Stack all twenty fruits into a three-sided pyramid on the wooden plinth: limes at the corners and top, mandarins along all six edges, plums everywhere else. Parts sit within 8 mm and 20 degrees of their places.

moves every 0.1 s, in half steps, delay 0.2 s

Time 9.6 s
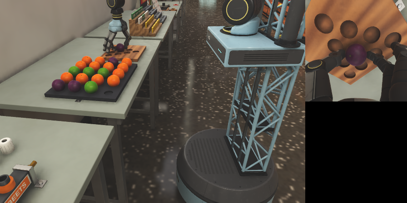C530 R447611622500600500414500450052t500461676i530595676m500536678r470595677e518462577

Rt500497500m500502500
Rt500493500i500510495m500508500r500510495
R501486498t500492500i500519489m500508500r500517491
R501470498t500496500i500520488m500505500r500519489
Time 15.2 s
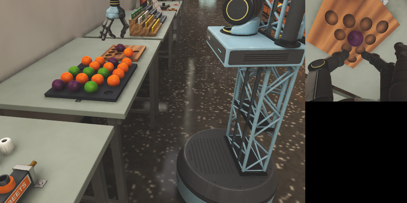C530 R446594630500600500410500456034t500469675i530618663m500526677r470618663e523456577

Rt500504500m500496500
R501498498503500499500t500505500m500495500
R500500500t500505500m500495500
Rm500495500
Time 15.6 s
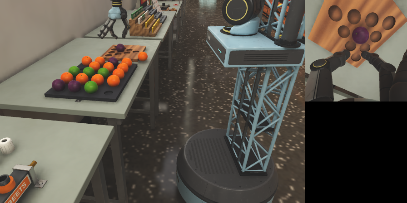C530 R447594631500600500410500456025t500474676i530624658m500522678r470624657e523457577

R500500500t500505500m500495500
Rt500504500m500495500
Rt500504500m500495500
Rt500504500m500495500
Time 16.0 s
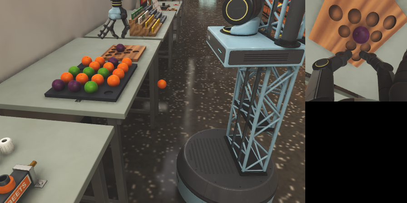C530 R447595631500600500410500456014t500479676i530624658m500516678r470624657e523457577

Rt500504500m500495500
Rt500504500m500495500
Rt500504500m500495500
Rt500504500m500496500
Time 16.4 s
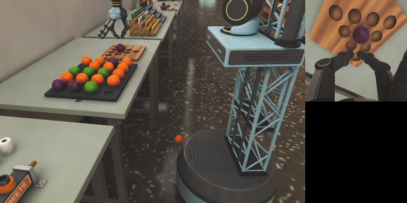C530 R447594631500600500410500456004t500483676i530624658m500510678r470624657e523457577

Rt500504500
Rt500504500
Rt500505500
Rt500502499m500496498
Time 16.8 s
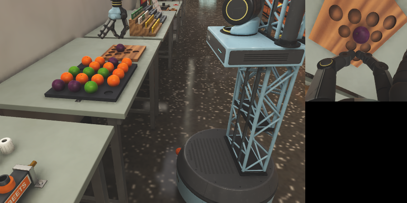C530 R447594631500600500410500456000t500487676i530624658m500508679r470624657e523457577

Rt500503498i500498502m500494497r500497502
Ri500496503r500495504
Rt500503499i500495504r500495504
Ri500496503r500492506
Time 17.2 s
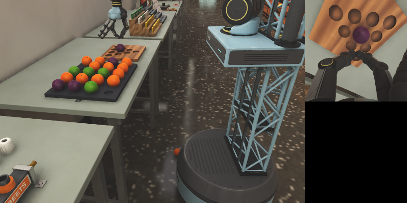C530 R447594631500600500410500456000t500488676i530622660m500507678r470621660e523457577

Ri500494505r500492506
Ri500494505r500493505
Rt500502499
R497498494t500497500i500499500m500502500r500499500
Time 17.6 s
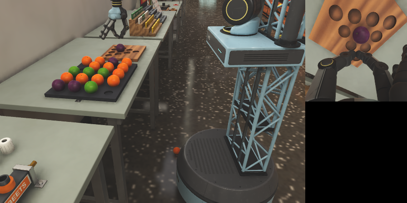C530 R447594631500600500410500456000t500488676i530615665m500507678r470613666e523457577

R491496484t500482501i500506495m500519501r500507495
R483494468t500475501i500509492m500532501r500511491
R473496456500498500500t500472500i500510492m500534500r500510492
R465498443t500478499m500522499r500507494
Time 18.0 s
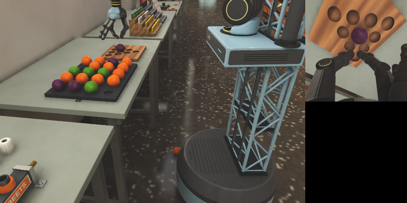C530 R445594628500600500410500456025t500475677i530618662m500523679r470618663e522456575

R458498430500498500500t500487499m500510499r500504497
R453498418500498500500
R448498414
R447498413500496500500
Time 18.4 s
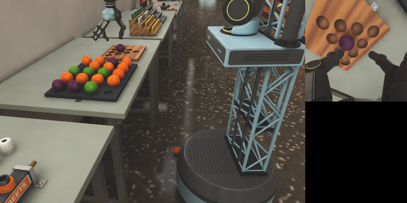C530 R437593614500600500411500455067t500454676i530625657m500544678r470625657e518456569

R447498411
R447498411
R447500411500498500500
R447500413
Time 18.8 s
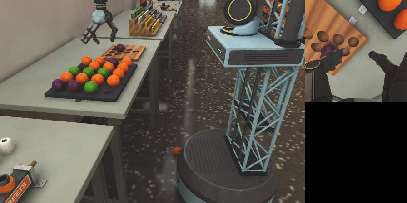C530 R427593598500600501412500453068t500454676i530625657m500544678r470625657e514456562

R447500413499496502500
R448502414
R453506418
R458510430500498500500
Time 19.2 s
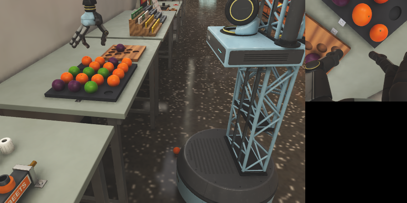C530 R416593580500600500412500452068t500454676i530625657m500544678r470625657e508458553

R466512441
R474516459500498500500
R485518474
R492516489497498501500
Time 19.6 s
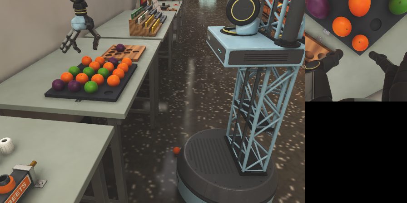C530 R407596566500600501413501451068t500454676i530625657m500544678r470625657e501463545

hold
R502500501
hold
hold
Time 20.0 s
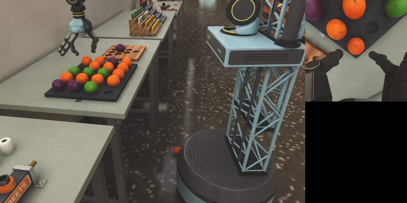C530 R406598564500600500413500450068t500454676i530625657m500544678r470625657e500464545

hold
R500520500
R500540500t500502500m500498500
R500556500t500505500m500495500
R500556500m500495500
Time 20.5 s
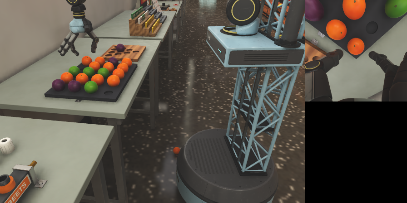C530 R406600564500600500413500450068t500454676i530625657m500544678r470625657e499466546

R500544500502500501500t500505500m500495500
R500530500t500505500m500495500
R500512500t500505500m500495500
Rt500500499m500494500
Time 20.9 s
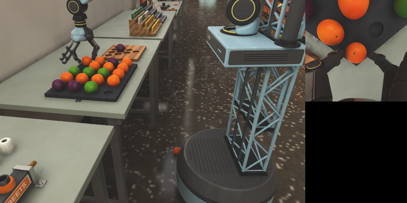C530 R406611564500600500413500450058t500458676i530625657m500539678r470625657e496471546

Rt500502499m500497499
Rt500505499i500498502m500493498r500496503
R500498500t500509499i500494505m500489497r500493506
R500482500i500491508m500488497r500493506
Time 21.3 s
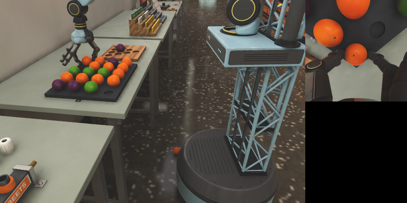C530 R406611564500600500413500450054t500459676i530625657m500537678r470625657e496471546

R503464504t500509498i500492507r500492506
R515442515i500492506r500492506
R534434529i500492506m500488498r500492505
R561442552r500492505
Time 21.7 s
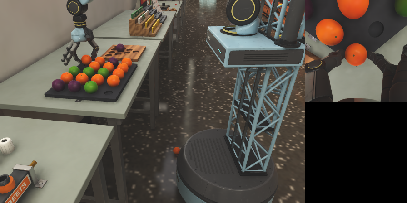C530 R407607565500600500413500450052t500461676i530616664m500536678r470615664e499467546

R582458571t500507499i500498501r500492505
R596478585r500492505
R598490588r500492505
R598498588i500497502m500488497r500491504
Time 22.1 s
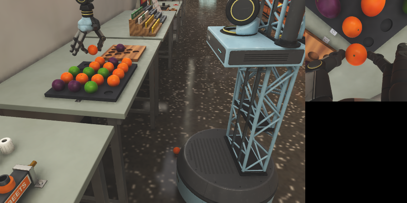C530 R420596576499600500413500450051t500461675i530608670m500536678r470606670e510455552

R596500587i500495503r500493503
R597504585
R597506583i500498501r500498501
R587510575
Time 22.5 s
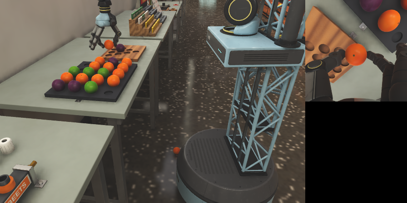C530 R440596594499600500413499450051t500461676i530604672m500535678r470596675e521449561

R573514563i500499501
R551522545
R531524528
R514516512i500503498
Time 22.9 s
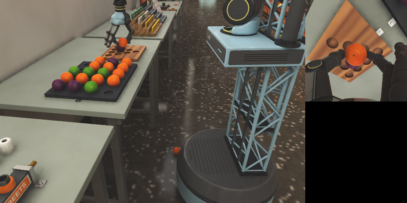C530 R456598608499600500413499450051t500461676i530603673m500535678r470595676e527447568

hold
hold
Ri500500499
R500502500
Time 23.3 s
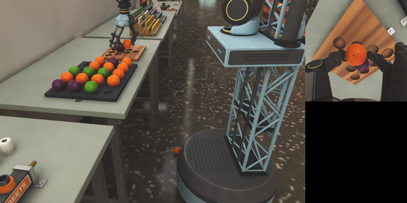C530 R460601611500600500413500450051t500461676i530604672m500535678r470595676e528448570

R497516501i500497502
R496530503i500494503
R494540503
R494540503t500506499i500499500m500491498
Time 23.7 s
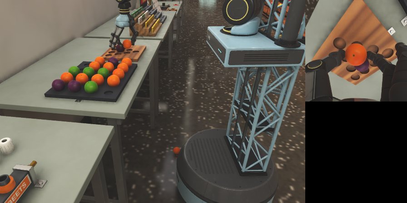C530 R459604611500600500413500450051t500461676i530604673m500535678r470595676e526450571

R496530503t500502500i500504498m500497500
R497518501t500499500m500501500
R500506500i500503499
Rt500499500
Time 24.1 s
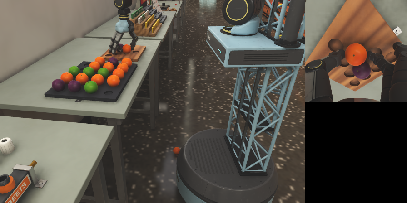C530 R458611612500600500413500450053t500460676i530602673m500536678r470595676e523454573

Rt500499500m500501500
Rt500497500m500503500
Rt500493500i500507496m500508500r500510495
R500488500i500511492m500507500r500517491
R503470499t500496500i500510493m500504500r500517490
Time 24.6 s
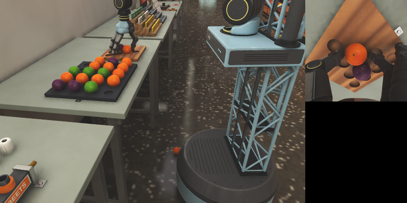C530 R458611612500600500413500450057t500458676i530604673m500538678r470595676e523454573

R521448500t500499500i500507495r500516489
R545434501498500499500i500515488r500513490
R580434504495500497500i500511490r500510493
R608442505491500495500i500506495r500506495
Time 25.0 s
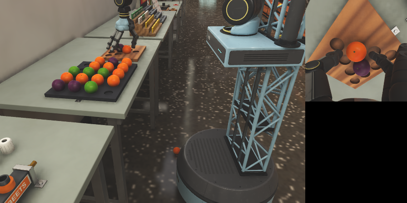C530 R460606612500600500413500450068t500453676i530613667m500544678r470613666e526450572

R626456506490500493500i500503497r500503497
R632464507490500493500
R633472505489500492500r500503497
R635476506487500491500i500504497r500503497
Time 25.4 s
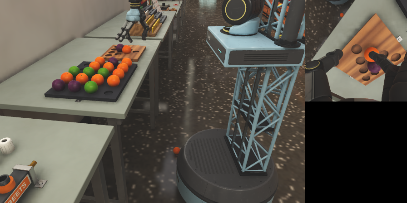C530 R480594613502600496414500450068t500453676i530624657m500544678r470621660e542439570

R626484506487500491500r500503497
R614492504489500492500i500503497
R587504503490500493500r500503497
R559514504490500493500r500503497
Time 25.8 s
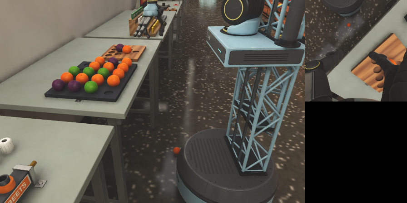C530 R509588613507599487414500450068t500453676i530625657m500544678r470618663e559431570

R529516502
R511508501
R503500499
Rr500506495
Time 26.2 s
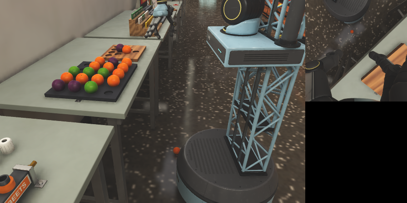C530 R520590614510598482414500450068t500453676i530625657m500544678r470616665e561431573

hold
R512500499498502499500
R530502500498506499500r500505496
R558508501498508499500r500505496
